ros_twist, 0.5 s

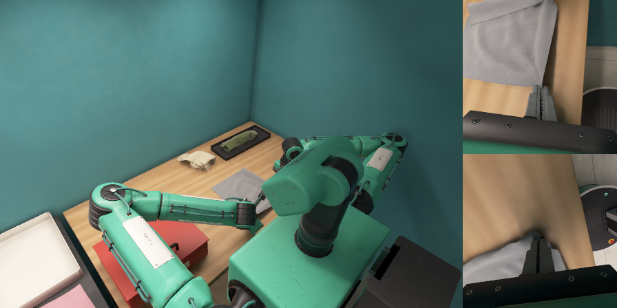R 362 -367 34, 1 6 -100, -98 20 0, 2. L 342 -152 33, 28 -53 -80, -94 0 -33, 2. Base. Camera -63 374 841, 56 -56 -61, -69 -72 3

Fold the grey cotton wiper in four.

right_twist: {linear: {x: -0.016, y: 0.001, z: -0.012}, angular: {x: -0.01, y: 0.02, z: 0.05}}
right_gripper: {position: 0.024}
left_twist: {linear: {x: -0.016, y: 0.002, z: -0.011}, angular: {x: 0.00, y: -0.02, z: 0.00}}
left_gripper: {position: 0.002}
cmd_vel: {linear: {x: 0.000, y: 0.000}, angular: {z: 0.000}}
